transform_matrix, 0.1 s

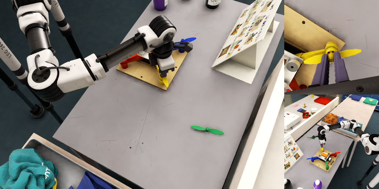R 720 47 84, 1 0 -100, 72 -70 0, 12. Base. Camera 965 -440 896, -29 40 -87, 87 48 -7
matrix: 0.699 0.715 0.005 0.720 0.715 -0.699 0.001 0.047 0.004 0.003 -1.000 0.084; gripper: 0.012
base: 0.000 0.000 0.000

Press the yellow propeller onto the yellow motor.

matrix: 0.699 0.715 0.002 0.720 0.715 -0.699 -0.002 0.046 0.000 0.003 -1.000 0.067; gripper: 0.000
